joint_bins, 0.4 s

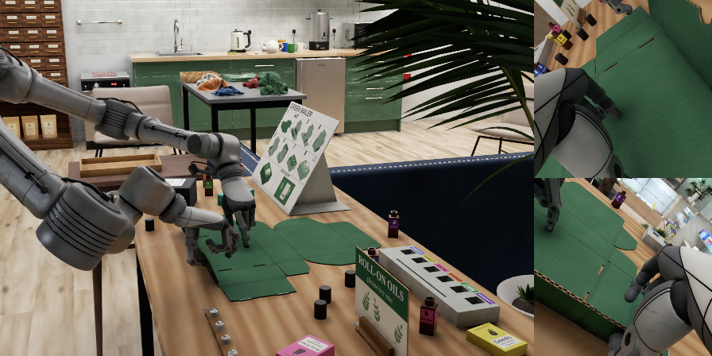R joints 41 53 -78 124 2 -75 91, 566 -164 46, 18 0 -98, 98 4 18, 25, tips 15 23 122, 17 81 123, 6 47 80, -11 44 71. L joints 55 35 -62 87 80 -52 -28, 662 46 17, 2 0 -100, -19 98 -1, 59, tips 10 1 134, 13 -100 135, 7 -47 74, -11 -44 66. Torso joints 722. Base. Camera 329 -1430 571, 26 93 -26, 96 -27 -1

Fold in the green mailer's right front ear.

148 116 131 106 153 133 120 68 128 127 128 128 128 128 128 128 128 128 128 128 128 128 128 128 128 128 128 107 128 128 128 128 127 128 128 128 129 128 128 128 128 128 128 128
